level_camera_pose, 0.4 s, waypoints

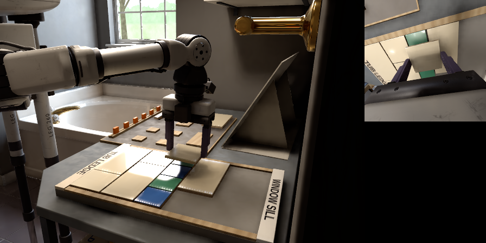R 10 262 619, -4 100 2, 92 4 -39, 75. Base. Camera 339, 0 30 95, 100 0 0
R503565405496600502592504461075 B500500500

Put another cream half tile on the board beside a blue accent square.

R503566380500600500592500460065
